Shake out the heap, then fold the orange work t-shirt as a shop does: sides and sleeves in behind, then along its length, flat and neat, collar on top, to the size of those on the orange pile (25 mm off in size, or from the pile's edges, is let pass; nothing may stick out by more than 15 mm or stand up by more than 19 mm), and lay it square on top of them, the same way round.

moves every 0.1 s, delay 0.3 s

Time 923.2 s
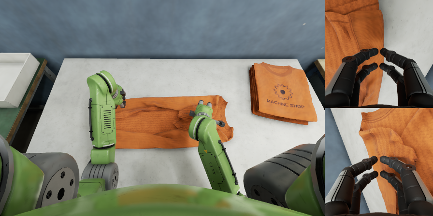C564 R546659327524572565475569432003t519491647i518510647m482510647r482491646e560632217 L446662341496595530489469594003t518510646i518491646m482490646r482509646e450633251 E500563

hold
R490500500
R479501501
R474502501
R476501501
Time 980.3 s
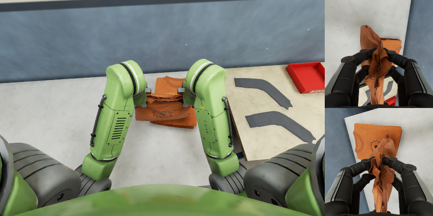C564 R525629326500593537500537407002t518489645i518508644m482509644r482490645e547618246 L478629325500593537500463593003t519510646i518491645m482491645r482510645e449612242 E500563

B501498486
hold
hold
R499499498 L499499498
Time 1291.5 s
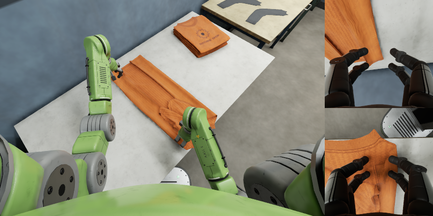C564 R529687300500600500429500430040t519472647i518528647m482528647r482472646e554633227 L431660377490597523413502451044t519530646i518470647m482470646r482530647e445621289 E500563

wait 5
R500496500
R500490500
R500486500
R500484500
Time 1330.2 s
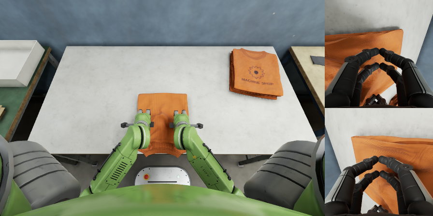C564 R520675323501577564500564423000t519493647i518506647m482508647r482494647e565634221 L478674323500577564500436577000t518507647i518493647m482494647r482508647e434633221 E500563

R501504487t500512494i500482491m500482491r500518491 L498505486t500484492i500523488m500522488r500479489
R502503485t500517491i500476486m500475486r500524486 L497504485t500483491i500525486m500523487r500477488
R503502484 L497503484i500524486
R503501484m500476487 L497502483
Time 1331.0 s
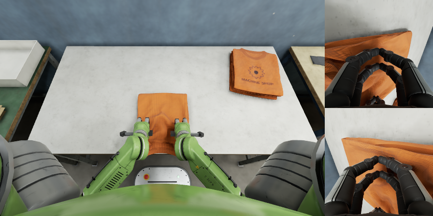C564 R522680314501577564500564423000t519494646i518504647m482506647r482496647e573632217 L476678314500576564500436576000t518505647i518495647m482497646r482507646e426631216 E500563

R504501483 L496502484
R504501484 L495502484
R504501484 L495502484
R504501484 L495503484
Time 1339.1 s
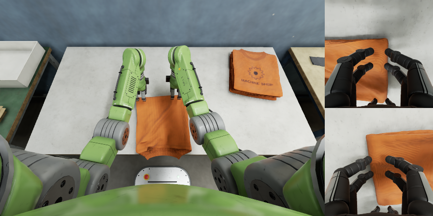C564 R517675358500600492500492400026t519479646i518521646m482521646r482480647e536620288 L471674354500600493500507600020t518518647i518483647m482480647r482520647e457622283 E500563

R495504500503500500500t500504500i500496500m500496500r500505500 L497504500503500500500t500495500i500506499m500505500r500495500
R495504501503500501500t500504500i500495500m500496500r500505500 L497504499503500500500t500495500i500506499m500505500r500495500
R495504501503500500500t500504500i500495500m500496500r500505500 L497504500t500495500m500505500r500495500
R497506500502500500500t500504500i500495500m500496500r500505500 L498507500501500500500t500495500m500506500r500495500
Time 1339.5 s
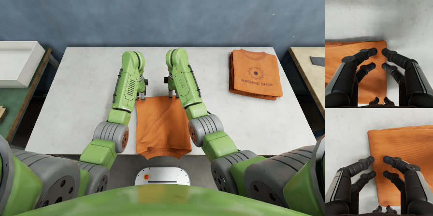C564 R514677359500600496500496400016t519484646i518516646m482516646r482486647e536622287 L470676355500600497500503600006t518512647i518490647m482486647r482514647e457624281 E500563

R499509499t500504500i500495500m500496500r500505500 L500509500501500500500i500502500m500505500r500495500
R500511499t500504501i500495500m500496500r500504500 L500511499t500496498i500506498m500505498r500496498
R500511499t500504501i500495500m500495500 L500511499t500495497i500508497m500506497r500494497
R500511499t500505500i500495500m500495500r500503500 L500511499t500492497i500512495m500509496r500491496
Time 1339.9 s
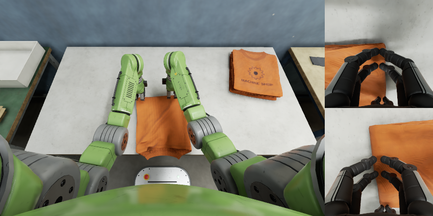C564 R512679359500600500500500400005t519490646i518511646m482511646r482492647e535623286 L468679355500600499500501600000t518507647i518494647m482492647r482508647e456626280 E500563

R501511499t500506500i500494500m500494500r500505500 L500510498t500486494i500520491m500517492r500483492
R500506499t500506499i500493499m500494499r500506499 L500506498t500482491i500526486m500523487r500477488
Rm500492499
Rt500510496i500486494m500487495r500513494 Lr500478488
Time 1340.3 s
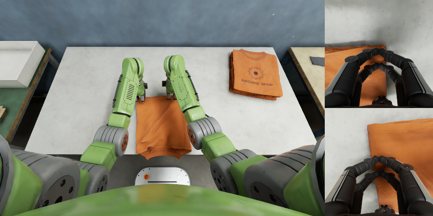C564 R512684359500600500500500400000t519494647i518507647m482508647r482494648e535624286 L468684355500600500500500600000t518506647i518494647m482495646r482506646e456627279 E500563

Rt500516492i500478488m500479489r500522488
Rt500520489i500471483m500473484r500529483
R501499499 L500499500
R501493499 L501493500
R501486499 L501486499
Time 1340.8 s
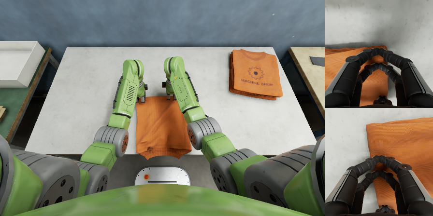C564 R512685359500600500500500400000t519496648i518506649m482506648r482495648e535625286 L468685355500600500500500600000t518505647i518495647m482495646r482505646e456628279 E500563

R501483499 L502483499
R503484499 L503484499
R509490499 L509489500
R515495500 L515495501
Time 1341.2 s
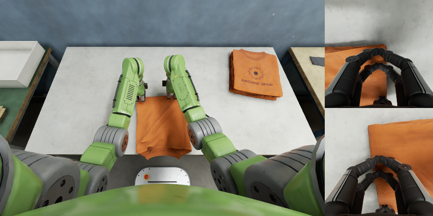C564 R512682359500600500500500400000t519496648i518506648m482506648r482496648e535624285 L469682355500600500500500600000t518505647i518495647m482495646r482505646e456627279 E500563

R519500501t499500499i500498498m500498499r500500499 L519499501
R520500501 L520500501t501486493i500520489m500517491r500483491
R520499500r500501498 L520499501
R518499500 L518499501t500489494i500516491m500514492r500486493
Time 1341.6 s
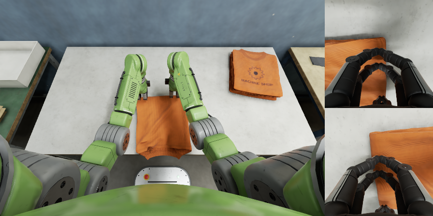C564 R517678360500600500500500400000t519496648i518506649m482506648r482496648e537624285 L473678356500600500500500600000t518505647i518495647m482495646r482505646e458626280 E500563

R512504500t500503498i500494497m500495497r500505497 L511504500t500495497i500508496m500506497r500494497
R505508499i500495498m500496498r500505498 L504508499t500497498i500504498m500503499r500498499
R501510499i500494498m500495498r500506498 L501510499t500497498i500505497m500503498r500497498
R500510499t500508498i500489497m500491497r500512497 L501510499r500497498
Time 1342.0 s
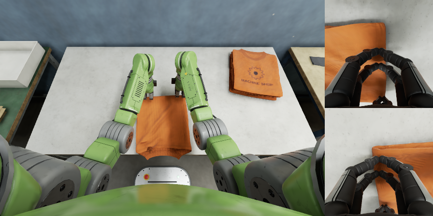C564 R524679360500600500500500400000t518495647i518507648m482506648r482493648e540624285 L481679357500600500500500600000t518505647i518495647m482494646r482505646e460625282 E500563

R500510499t500514495i500481492m500484492r500520492 L501510499i500507497m500504498r500496498
R501510499t500519491i500473486m500476487r500527486 L501510499t500490495i500515493m500512494r500488494
Rt500520490i500471484m500473485r500528484 L500506499t500484492i500523488m500520489r500480489
R500502499t500519490 Lt500483491i500524486m500522487r500478488
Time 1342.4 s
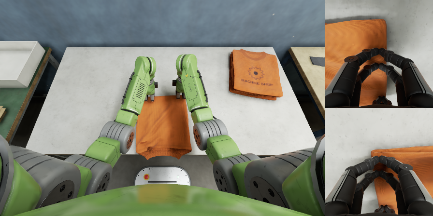C564 R525683360500600500500500400000t518495647i518507648m482506648r482495648e540625284 L481683357500600500500500600000t518506647i518494647m482494646r482506646e461626282 E500563

Li500524487m500522489r500479489
hold
Lt500483492i500525487r500479489
R500498499 L500498499m500522488
R500492498 L500492498i500525486
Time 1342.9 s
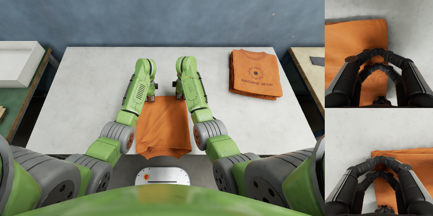C564 R525685360500600500500500400000t518497647i518507648m482506648r482496648e540626284 L481685357500600500500500600000t518505646i518495647m482495646r482505645e461626282 E500563

R499484498 L499484498
R499479498 L499479498
R499478497 L498479497t500483491r500478488
R498481492 L496480493
R498482489 L494481489
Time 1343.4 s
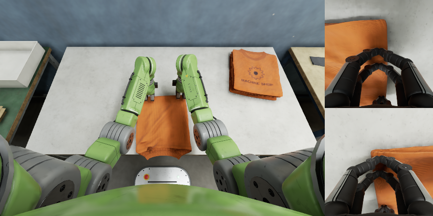C564 R525681360500600500500500400000t518497647i518507648m482506648r482496648e540625284 L481681356500600500500500600000t518505647i518495647m482495646r482505646e461626282 E500563

R498482486 L493483486i500524486
R498482486t500499499i500497498m500498499r500500499 L493483486
R498483486 L492483486
R499484488 L493483488t500490495i500515492m500513494r500487494
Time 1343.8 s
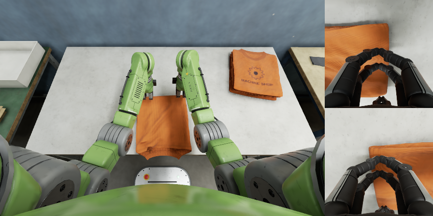C564 R525673357500600500500500400000t518497647i518507648m482506648r482496648e540624282 L480673353500600500500500600000t518505647i518495647m482495646r482505646e460624280 E500563

R499489492t500503499i500495498m500495498r500504498 L496489492t500497498i500505497m500503498r500497499
Rt500504498i500494497m500494497r500505497
Lt500497498i500505497m500503498r500497498
hold
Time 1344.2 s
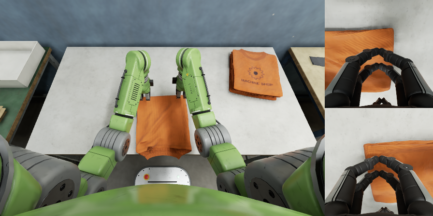C564 R524667352500600500500500400000t518494647i518507648m482507648r482494648e541623279 L477666349500600501500499600000t518505647i518495647m482495646r482506646e458623276 E500563

Rt500504498i500493497m500494497r500506497 Li500505498
Rr500507497
Rm500494497 Lt500497498r500497499
Li500505498 B496500500
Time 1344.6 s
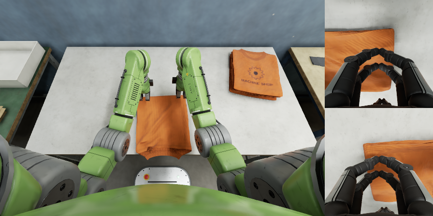C564 R524666352500600500500500400000t518495647i518507648m482506647r482494647e540622278 L477666348500600500500500600000t518506646i518494647m482494646r482506646e458623275 E500563

B484499500
B469498499
Rr500506497 B457498498
Rt500503498i500494497 Li500504498 B454498498
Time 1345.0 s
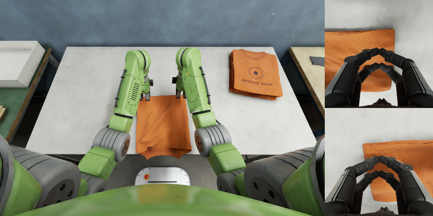C564 R524667351500600500500500400000t518495647i518507648m482506647r482494647e540622278 L477666348500600500500500600000t518506646i518494647m482494646r482507646e458623275 E500563

B462498499
Rm500495497 L499500501 B478498500
hold
Rr500505497 Lt500497499
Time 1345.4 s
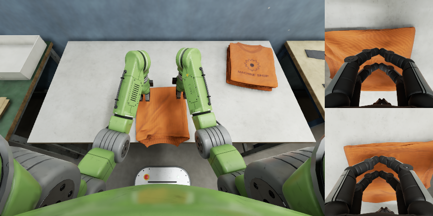C564 R524666351500600500500500400000t518494646i518507647m482506647r482494647e540623281 L477666348500600501500499600000t518506646i518494647m482494646r482507646e458623278 E500563

Rm500495498
Rt500503498r500505498
Rr500505498 Lt500498498
Ri500495497
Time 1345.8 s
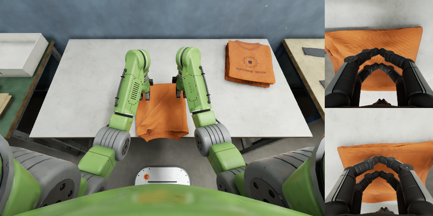C564 R524667352500600500500500400000t518494646i518506647m482506646r482494646e540622279 L476667349500600500500500600000t518507646i518494646m482494646r482507646e458623276 E500563

Rt500503499i500495498
Lt500497499
Ri500496498
Rm500496498
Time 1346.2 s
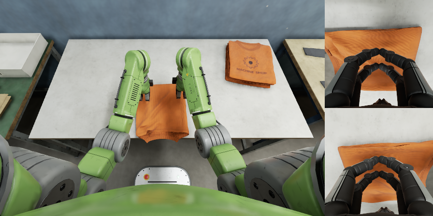C564 R524666352500600500500500400000t518494646i518506647m482506646r482494646e541622279 L477666348500600501500499600000t518507645i518494646m482494646r482507646e458623276 E500563

R500499497501500500500t500502499r500504498 L500499497501500500500i500503499
R500495486505500500500t500499499i500499499m500499499r500501499 L499496487505500500500t500501499i500500499m500500499r500500499
R501493477508500500500t500495500i500504500m500504500r500496500 L498493478508500500500t500505500i500494500m500495500r500504500
R501493473509500500500t500489500i500511500m500511500r500489500 L498492474509500500500t500511501i500488501m500490501r500510501
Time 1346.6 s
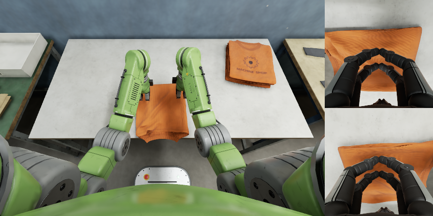C564 R524667351500600500500500400000t518494646i518507647m482506646r482494646e540622278 L476667348500600500500500600000t518507646i518494646m482494646r482507646e458623275 E500563

R501493474509500500500t500494501i500507501m500508501r500493501 L498493475509500500500t500507501i500491501m500493501r500507501
R501494476509500500500t500492500i500509500m500510500r500490500 L498495477509500500500t500508501i500490501m500491501r500509501
R502494477509500500500m500506500r500494500 L498495478509500500500t500504500i500495500m500495500r500505500
R502494476509500500500t500492500i500508500m500508500r500492500 L498494478509500500500t500506500i500493500m500492500r500507500
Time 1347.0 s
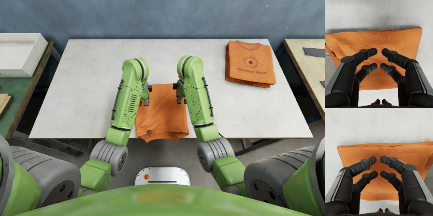C564 R524664344500599511500511401011t518486646i518513646m482513646r482487646e542626269 L476664341500599511500489599012t518515646i518486647m482487646r482513646e456626266 E500563

R501494475509500500500t500496500i500505500m500504500r500496500 L498494477509500500500t500503500i500497500m500496500r500504500
R501496474509500500500t500494500i500507500m500506500r500493500 L498495476510500500500t500506500i500494500m500493500r500507500
R501498475509499500500r500496500 L498498476509500500500t500503500i500497500m500496500r500504500
R501501476509500500500t500494500i500506500m500507500r500493500 L499501476509500500500t500506500i500493500m500493500r500507500
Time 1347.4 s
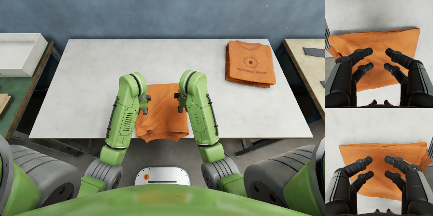C564 R525661335500597525500525403027t518478646i518521647m482521646r482479647e546630253 L475662332500597525500475597027t518522647i518479647m482479647r482520647e453631251 E500563

R500504477508500500500m500504500r500496500 L499504477508500500500t500503500i500497500m500497500r500503500
R500506477508500500500t500495500i500506500m500506500r500494500 L500506477508500500500t500506500i500494500m500494500r500506500
R500508477508500500500i500504500m500503500r500497500 L500508476508499500500t500502500i500498500m500497500r500503500
R500509476508500500500t500494500i500506500m500506500r500494500 L500509476508500500500t500507500i500493500m500493500r500507500
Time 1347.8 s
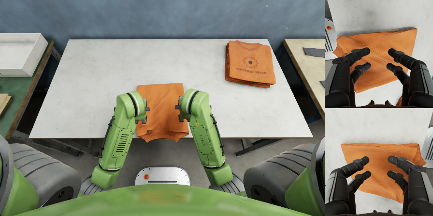C564 R525661325500593537500537407039t518472646i518527647m482528646r482472647e551633239 L474661323500593538500462593039t518527647i518473647m482473647r482527647e447633237 E500563

R500508476508500500500t500497500i500503500m500503500r500497500 L500509476507500500500t500502500i500497500m500497500r500503500
R500508477508500500500t500494500i500507500m500507500r500493500 L500508476508500500500t500507500i500493500m500493500r500507500
R500509477508500500500t500497500i500503500m500504500r500496500 L500508477508500500500t500502500i500497500m500497500r500503500
R500509477508500500500t500493500i500507500m500508500r500492500 L500509477508500500500t500507500i500493500m500493500r500507500
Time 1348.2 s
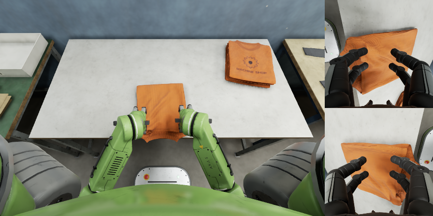C564 R525664316500588548500548412051t518466646i518533647m482533646r482467647e559633224 L474664314500588548500452588050t518533647i518468647m482467647r482532647e438633223 E500563

R500509478508500500500t500497500i500503500m500503500r500497500 L500510477508500500500t500502500i500497500m500497500r500503500
R500510479507500500500t500493500i500508500m500507500r500493500 L501510478508500500500t500507500i500493500m500493500r500507500
R500511480507500500500t500497500i500503500m500503500r500497500 L501511480507500500500t500503500i500497500m500497500r500503500
R500512483506500500500t500495500i500506500m500506500r500494500 L500513483506500500500t500506500i500493500m500493500r500507500
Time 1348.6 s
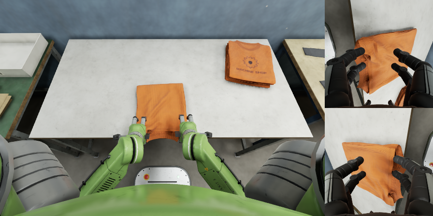C563 R525667307500582558500558418063t518460646i518539647m482540646r482460647e573629215 L474667304499582558500442582061t518539647i518462647m482462647r482538647e423629215 E500563

R500514485505500500500t500498500i500503500m500503500r500497500 L500514485504500499500t500502500i500497500m500497500r500503500
R500516487504500500500t500497500i500504500m500504500r500496500 L500515487503500499500t500504500i500495500m500495500r500505500
R500517487504500500500t500497500 L500516487503500500500t500503500
R500516488504500501500i500503500m500503500r500497500 L500517487504500501500t500504500i500497500m500497500r500503500
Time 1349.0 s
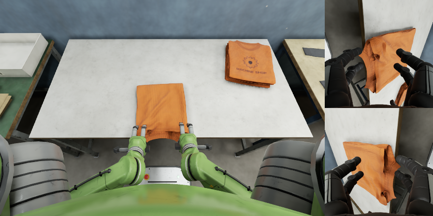C564 R525672299500576565500565424074t518455646i518545647m482545646r482455647e590625218 L474672297500575566500434575072t518544647i518456647m482456647r482544647e406624222 E500563

R500514489503500501500 L500515489504500500500t500502500
R501509494m500501500r500499500 L500509494
R500503498
hold
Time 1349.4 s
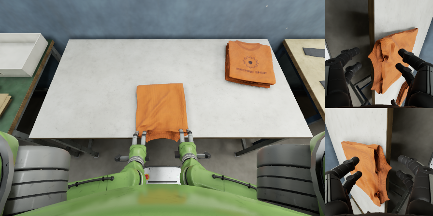C564 R525678294500571570500570429080t518452646i518548647m482548647r482452647e598623229 L474679291500571570500430571080t518548647i518452647m482452647r482548647e399624234 E500563

hold
R500500499
hold
R500504502 L500504502
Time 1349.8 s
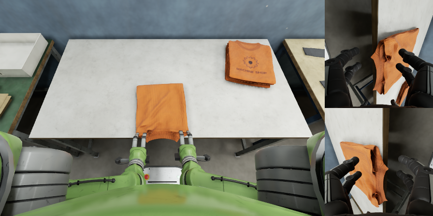C564 R525680293500571570500570429081t518452646i518549647m482548647r482452647e600623233 L474680290500571571500429571080t518548647i518452647m482452647r482548647e399624239 E500563

R500510505 L500510505
R500515507 L500515507
R500516507 L500516507
R500512509 L500512508
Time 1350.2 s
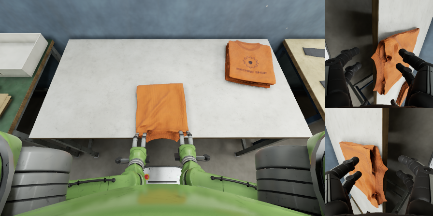C564 R525681293500571570500570429081t518452646i518549647m482548647r482452647e599624233 L474681291500571571500429571080t518548647i518452647m482452647r482548647e399624238 E500563

R500506511 L500506511
R500502513 L500502513
R500500514 L500500514
R500500514 L500500513
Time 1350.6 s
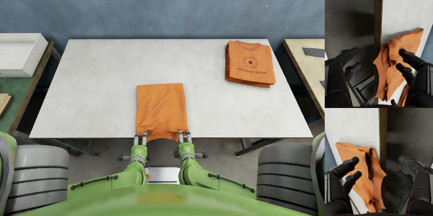C564 R525687297500571570500570429081t518452646i518549647m482548647r482452647e596625227 L474687294500571571500429571080t518548647i518452647m482452647r482548647e401626232 E500563

R500500514 L500500513
R500503511 L500504510
R500508505 L500508506
R501512501 L500511502
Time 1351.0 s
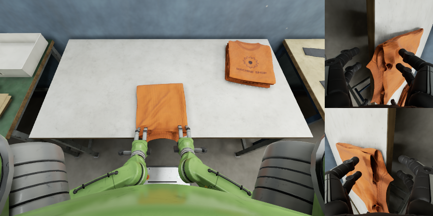C564 R525687303500571570500570429081t518452646i518549647m482548647r482452647e590627219 L474687300500571570500430571080t518548647i518452647m482452647r482548647e406627223 E500563

R500512501 L500512500
R500510500 L500511500
R500507500 L500508500
R500505500 L500505500
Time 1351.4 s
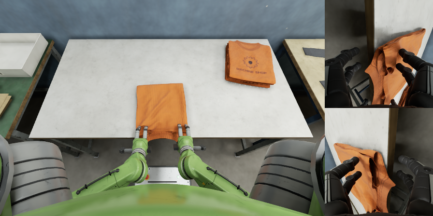C564 R525691305500571570500570429081t518452646i518549647m482548647r482452647e586628217 L474691302500571570500430571080t518548647i518452647m482452647r482548647e410628220 E500563

R500504500 L500504500
R500503500 L500503500
hold
hold
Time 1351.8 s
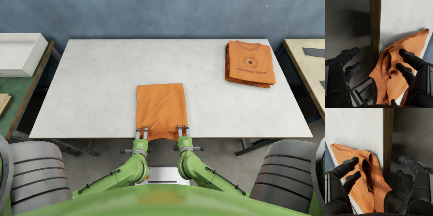C564 R525694305500571570500570429081t518452646i518549647m482548647r482452647e585629217 L474694302500571571500429571080t518549647i518452647m482452647r482548647e410629221 E500563

hold
Rt500500501
R500500499501500500500t500502500i500498500m500497500r500502500 L500500499t500497500i500501500m500502500r500498500
R500500496t500507500i500491500m500490500r500509500 L500500497501500500500t500493500i500508500m500509500r500491500
R500499494502500500500t500513499i500483499m500483499r500517499 L500499496502500500500t500487500i500517499m500517499r500483499
R500499494t500518498i500475496m500475496r500525496 L500499495502500500500t500481498i500525496m500525496r500475496
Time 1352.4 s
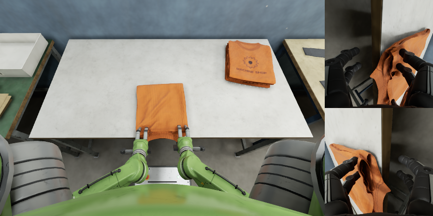C564 R525694305500571570500570429081t518451647i518549647m482548647r482452647e585629217 L474694302500571571500429571081t518549647i518452647m482452647r482548647e411629221 E500563

R500499494501500500500t500517498i500479496m500479496r500522496 L500499496t500482497i500521496m500521496r500478496
R501500493501500499500t500512499i500488498m500488498r500514498 L499500495501500500500t500486498i500512498m500512498r500486498
R501501493501500499500i500497500m500497500r500508499 L499501495501500500500t500492499i500503500m500504500r500493499
R501502493501500500500t500498501i500507502m500508503r500498501 L499502494501500500500t500501501i500493502m500493502r500502501
